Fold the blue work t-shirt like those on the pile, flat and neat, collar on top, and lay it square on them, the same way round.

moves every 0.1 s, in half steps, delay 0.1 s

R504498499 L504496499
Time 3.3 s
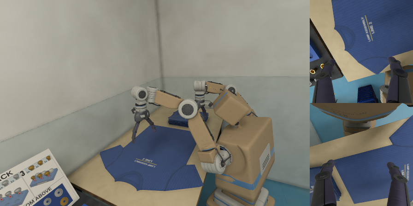C518 R565617494500600500428500430126t500426646i500574647e620577517 L477608443500600500572500570126t500575646i500426647e537571435

R504496499
R504490499e496496501 L504490499e496496501
R503484499e496490499 L504482499e496488501
R503478499e498482499 L503476499e496482501
R504472499e498478499 L503472499e494478500
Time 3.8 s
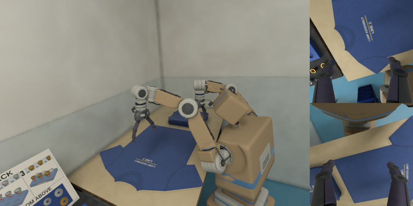C518 R566615494500600500428500430126t500426646i500574647e620575516 L478606443500600500572500570126t500575646i500426647e537569435

R504466499e498472499 L504464499e496472501
R504460499e497468497 L504458499e496466501
R504454501e497464497 L504452499e494464500
R504450501e496466499 L503450499e491466501
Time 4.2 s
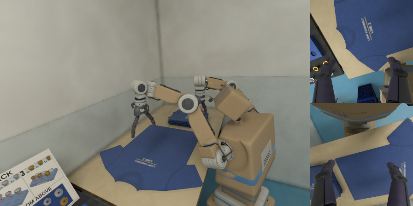C518 R566608494500600500428500430126t500426646i500574647e620569516 L478599442500600500572500570126t500575646i500426647e537563434

R502446501501500503500e494466498 L502446501501500503500e491466501
R503454499e495466496 L502452501e494464500
R504458499e497464497 L504456499e494464500
R504458499e496464499 L504458499e494464500
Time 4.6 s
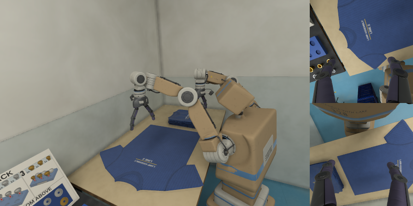C518 R566597494499600500428500430126t500426646i500574647e620560515 L478588442500600500572500570126t500575646i500426647e537554434

R504458501e496464499 L504458501e492466499
R504458501e497466497 L503456499e492466499
R504460499e496466499 L503458499500500500500e492466499
R503458499e496464499 L504458499e494466500
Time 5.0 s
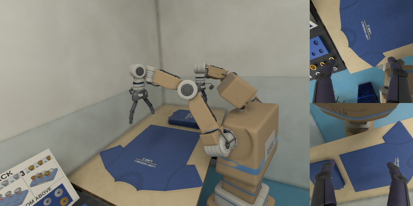C518 R566588494499600500428500430126t500426646i500574647e621552514 L478579442500600500572500570126t500575646i500426647e537546433

R502458501500500500500e497464497 L504458501e494464500
R504456501e496464499 L504454501e494464500
R504460499e496466499 L504458499e494466500
R504460499e496464499 L504458499e494464500
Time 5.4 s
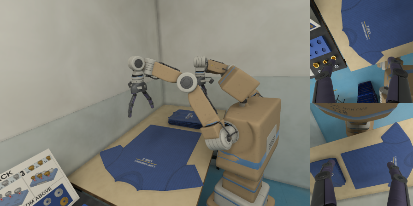C518 R566579494500600500428500430126t500426646i500574647e621543514 L478570442500600500572500570126t500575646i500426647e536538433

R504456499e496464499 L504456499e494464500
R504456499e496464499 L504456501e494464500
R504458499e496464499 L504458501e494466500
R504460501e496464499 L503458499e494466500
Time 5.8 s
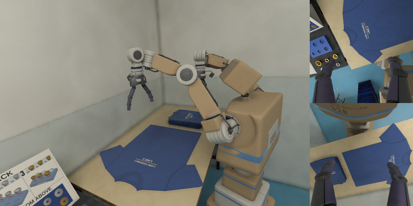C518 R566570494500600500428500430126t500426646i500574647e621535513 L478561442500600500572500570126t500575646i500426647e536529433

R504460501e496464499 L503458499e494466500
R504458501e498462499 L504458499e494464500
R504456499e499462497 L504456499e493466502
R504458499e499462497 L504456499e493466502
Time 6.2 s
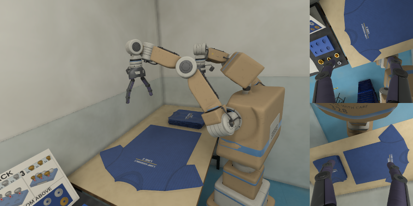C518 R566562494500600500428500430126t500426646i500574647e621526513 L477552442500600500572500570126t500575646i500426647e536520432

R504460499e499462497 L504458499e494464500
R504458501e499462497 L504458501e492466499
R504458501e499462497 L504458501e491466501
R504460499500500500500e499462497 L504460499e494466500
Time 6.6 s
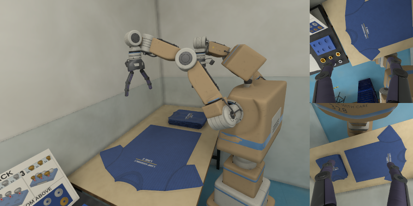C518 R566552494500600500428500430126t500426646i500574647e622517512 L477543443500600500572500570126t500575646i500426647e536512432

R504458499e499462497 L504458499e494464500
R504456499e498462499 L504456499e492464499
R504460501e498462499 L504458499e494464500
R504462501e498464499 L504460499e494464500
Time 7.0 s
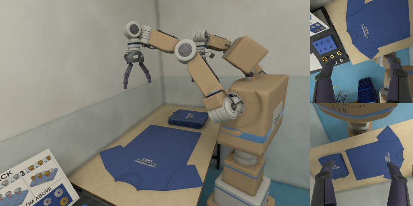C518 R566544494500600500428500430126t500426646i500574647e623507511 L477535443500600500572500570126t500575646i500426647e536503432

R504460499e496464501 L504460499e493466502
R504458499e496464501 L504458499e493466502
R504456499e498462499 L504456501e493464502
R504458499e498462499 L504458501e494464500
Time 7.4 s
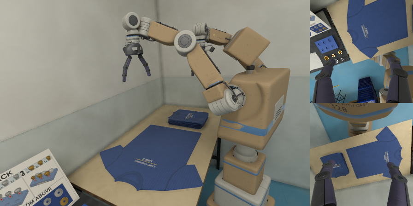C518 R565535494500600500428500430126t500426646i500574647e623499511 L477526443500600500572500570126t500575646i500426647e536495432

R504458501e498462499 L504456499e494464500
R504460501e498464499 L504458499e493466502
R504460499e496464501 L504460499e493466502
R504460499e496464501 L504460499e496464501
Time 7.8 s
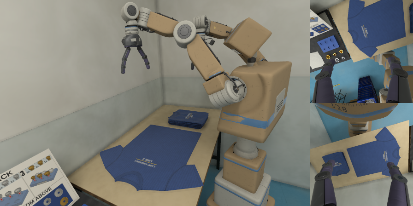C518 R565526495500600500428500430126t500426646i500574647e623489511 L477517443500600500572500570126t500575646i500426647e535486432

R504464499e497464501 L504462499498500499500e496462501
R504470499e497462501 L506468500e497462501
R504476499e497472501 L504474499e497472501
R506484500e497486503 L504482499e496488501
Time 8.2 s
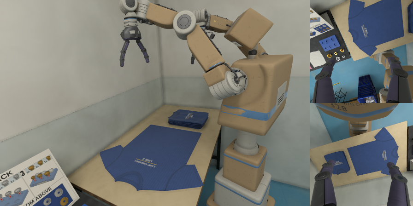C518 R565519494500600500428500430126t500426646i500574647e624480510 L477510443500600500572500570126t500575646i500426647e536477432

R506490500e495496502 Le493498502
R504494501e495502502
R504496501e495504502
Re496504501
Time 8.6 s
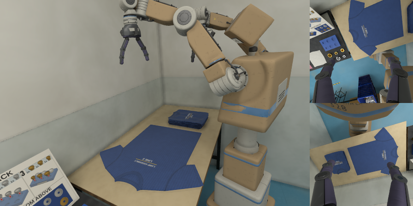C518 R565517495500600500428500430126t500426646i500574647e624478511 L477508443500600500572500570126t500575646i500426647e536475432

L506494500
hold
B499501503
B497506514
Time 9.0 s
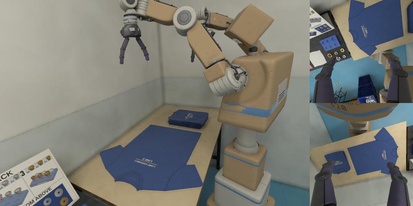C518 R565517495500600500428500430126t500426646i500574647e624478510 L477508443500600500572500570126t500575646i500426647e536475432

B494512531
R503498492500500500500 B491518547
B489522557
B488524562
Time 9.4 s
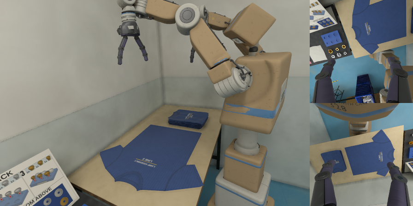C518 R561517485500600500434500425126t500426646i500574647e617478505 L477508426500600499565500576126t500575646i500426647e536475420

B488523559
R505498504 B490520551
B493515538
B496508521
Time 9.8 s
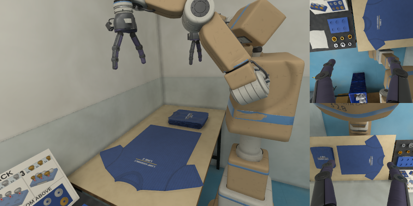C518 R552517461500600500449500414126t500426646i500574647e605478493 L480508389500600500551500586126t500575646i500426647e540475395

hold
hold
hold
R504498495
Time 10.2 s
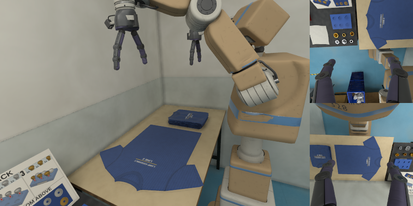C518 R551517459500600500452500412126t500426646i500574647e602478491 L482508384500600499548500588126t500575646i500426647e541475390

hold
hold
hold
hold
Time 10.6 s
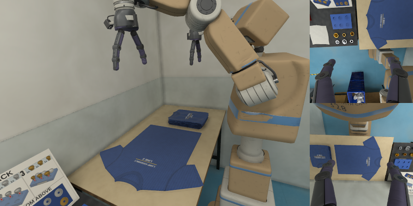C518 R551517457500600500452500412126t500426646i500574647e602478491 L482508382500600500548500588126t500575646i500426647e541475390

hold
hold
R504500499498502499500
R501502498492514497500
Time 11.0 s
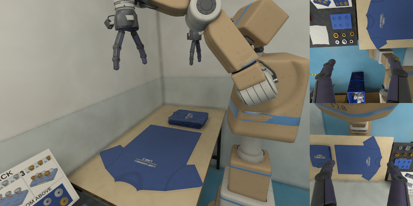C518 R551517458500600500452500412126t500426646i500574647e602478491 L482508383500600500548500588126t500575646i500426647e541475390

R493506496480536491500
R480512495467560485500
R465516497459584477500
R448520503452608469500
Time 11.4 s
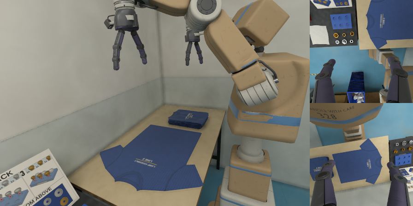C518 R548519456505599485431493428126t500426646i500574647e600479495 L482508382500600500548500588126t500575646i500426647e541475390

R426528517449628457500
R403544541447646446500
R389568572451656434500
R387600607455664423500
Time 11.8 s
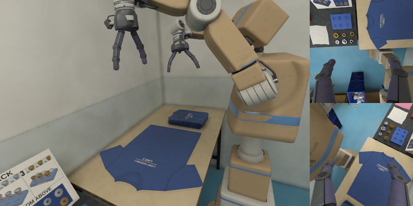C518 R532525459501584446402512516126t500426646i500574647e595486511 L482508383500600500548500588126t500575646i500426647e541475390

R396640644460674414500
R427676674469672411500e500574593
R475708695477668412500e505582590
R532730703488662411500e512584582
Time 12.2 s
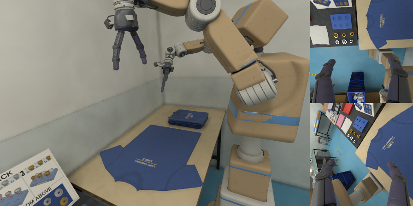C518 R508554488472573438502565576126t500426646i500574647e593500531 L482508383500600500548500588126t500575646i500426647e541475389

R583728696499650417500e516582569
R620702673510630427500e521574556
R646672648518612434500e521566543
R652636618523592445500e519558532
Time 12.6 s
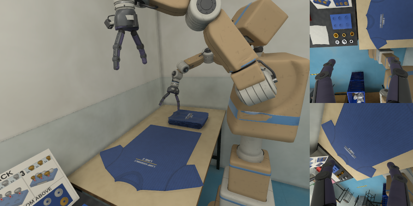C518 R523604531472591471594532510126t500425646i500574647e597518548 L482508383500600500548500588126t500575646i500426647e541474389

R640602592524572455500e517550525
R609566563522550467500e511536517
R576538539516532478500
R540516518508516488500
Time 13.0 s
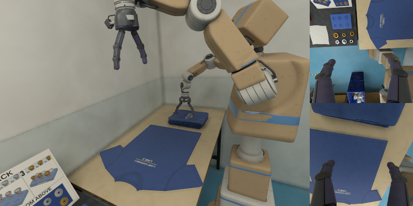C518 R552628552495600496591503459126t500425646i500574647e603528555 L482507383500600500548500588126t500575646i500426647e541474389

hold
R503498499
hold
R503496499
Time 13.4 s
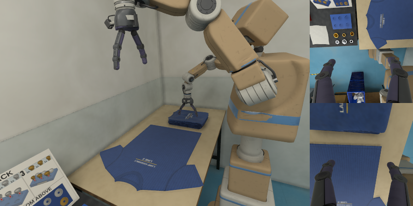C518 R557631555500600500588500453126t500425646i500574647e603529556 L482508383500600500548500588126t500575646i500426647e541475389

hold
hold
R503494497
hold
hold
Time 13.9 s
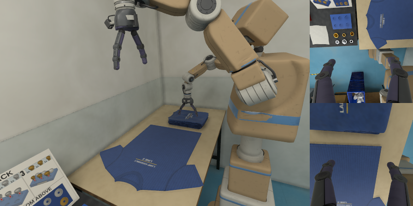C518 R557630555500600500588500453126t500425646i500574647e603529556 L482508383500600500548500588126t500575646i500426647e541475389

R503496499
hold
L504496495497498501500
L503494492
L501492490493496502500
L501488485490494503500
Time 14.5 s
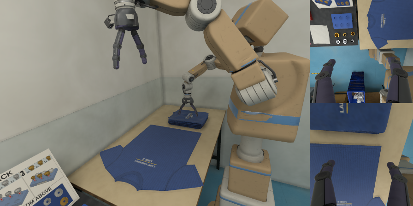C518 R557630555500600500588500453126t500425646i500574647e603529556 L482507382500600498547501588126t500575646i500426647e541475390

L501484484488492504500
L503482480485490507500
L505478479482488509500
L506472477480488508500
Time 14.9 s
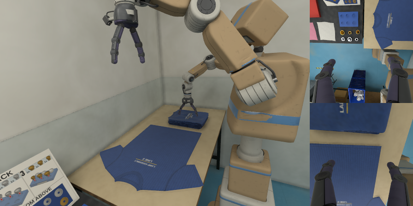C518 R557630555500600500588500453126t500425646i500574647e603529556 L481504379497599489542511590126t500575646i500426647e542475392

L506466477476486509500
L508460477473484510500
L510456478471484511500
L513454479468482512500
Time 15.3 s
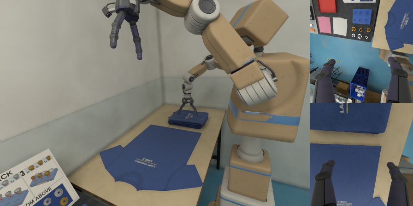C518 R557630555500600500588500453126t500425646i500574647e603529556 L482497373492596472530529591126t500575646i500426647e542476396

L518450479466478514500
L518454479466474514500
L514462477463468515500e476532528
L510478472461460514500
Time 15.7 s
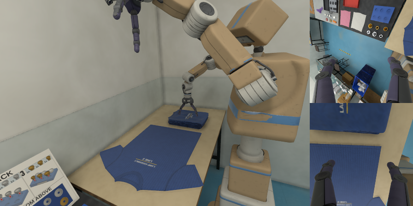C518 R557630555500600500588500453126t500425646i500574647e603529556 L485486368490585448512553584126t500575646i500426647e542479402

L505500460459450514500
L505524442457442515500
L509538431454436516500
L518542428451434519500
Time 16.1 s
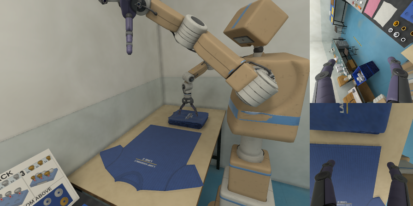C518 R557630555500600500588500453126t500425646i500574647e603529556 L486485359506564424477575562126t500575646i500426647e535489409

L530538432444436521500
L542528440435438522500e438608502
L553512457426444525500e444616496
L562498479417450526500
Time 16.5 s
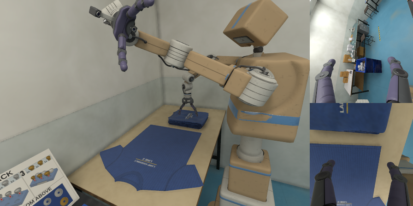C518 R557630555500600500588500453126t500425646i500574647e604529556 L492492346538533414446584509126t500575646i500426647e523508412

L568484504408456528500
L569474532400464527500
L570464560389470521500
L571448590373474513500
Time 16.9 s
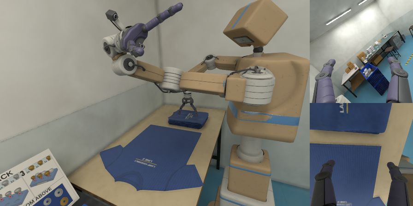C518 R557630555500600500588500453126t500425646i500574647e604529556 L506488347563487423438552441126t500575646i500426647e516533411

L561430635351470495500
L533434681345458476500
L491468711346442462500
L448522713356432457500
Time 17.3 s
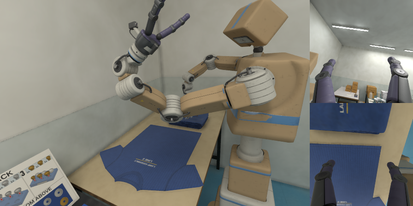C518 R557630555500600500588500453126t500425646i500574647e604529556 L518473378572432485454470417126t500575646i500426647e514559396

L418576696364428458500
L407606654375432463500
L412592603385444467500
L433540542408458466500e488388399
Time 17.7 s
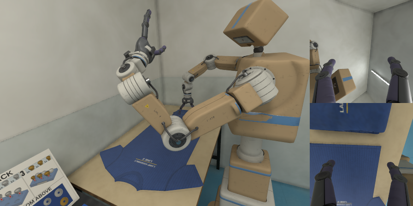C518 R557630555500600500588500453126t500425646i500574647e604529556 L499491425530458586465411469126t500574646i500426647e512559359

L459480490440470467500e496378420
L475448462461474465500e503380436
L480436442474474466500e518394441
L479436427481470462500e532406439
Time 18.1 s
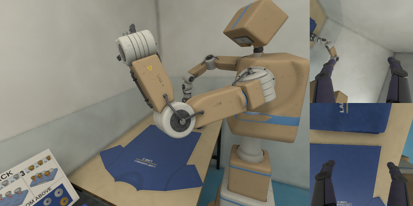C518 R557630555500600500588500453126t500425646i500574647e604529556 L489490426507492599448415497126t500574646i500426647e512540347

L477452425487470457500e535424448
L475480443488474454500e533442460
L474518489483484456500e518454485
R504500501 L477560541476494460500e501470509
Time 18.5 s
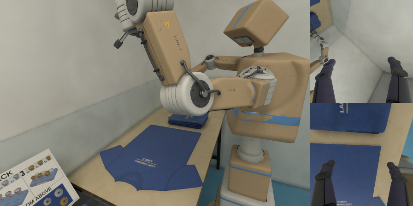C518 R557630555500600500588500453126t500425646i500574647e603529556 L483481411487505599424435493126t500574646i500426647e519523335

L487592582469506468500e485480533
L498616599463514472500e477482547
L508628600460516474500e475486555
L516630584461514478500e477486554
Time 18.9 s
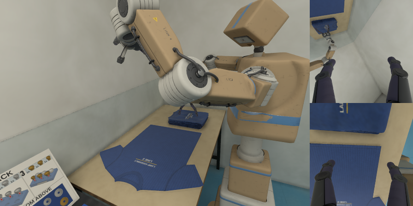C518 R557630555500600500588500453126t500425646i500574647e603529556 L479505428496534594409460510126t500574646i500426647e516517343

L519634568460514480500e479488556
L520636553460512482500e480492557
L515640541458508486500e486490554
L510644527456504491500e486496552
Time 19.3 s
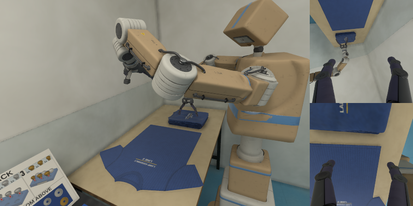C518 R557630555500600500588500453126t500425646i500574647e604529556 L482532440510557582406478527126t500574646i500426647e513516351

L504646512457502496500e487504550
L503648499458500500500e488508549
L501646485461500503500e488518542
L500644477461502508500e488518547
